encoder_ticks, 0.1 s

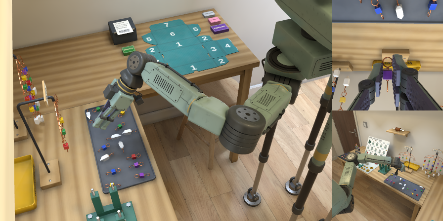R joints -45 107 82 112 -71 -77 -73, 814 -102 166, 65 1 -76, -1 100 0, 13. Torso joints 590. Base. Camera 813 715 983, -19 -68 -71, -95 30 -4
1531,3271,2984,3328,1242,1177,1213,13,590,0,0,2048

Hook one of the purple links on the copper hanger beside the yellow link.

1525,3265,3006,3378,1454,1212,1114,9,590,0,0,2048
